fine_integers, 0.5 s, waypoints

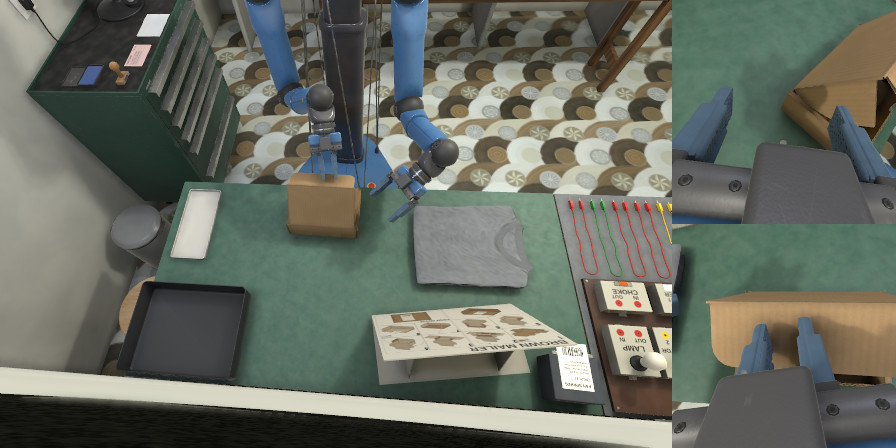R 515 20 202, 73 15 -67, 21 -98 0, 26. L 595 191 179, 47 -68 -56, -82 -58 1, 90. Base. Camera 1107 158 1088, -43 -10 -90, -11 99 -6
51520,2021,20206,-27785,-2894,-12431,2640,59471,19082,17877,21781,-11155,11389,8992,0,0,0

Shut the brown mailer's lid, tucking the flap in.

51525,2028,20167,-27768,-2890,-12412,2622,64697,13382,15686,20871,-9706,5301,8991,-16,-1,2
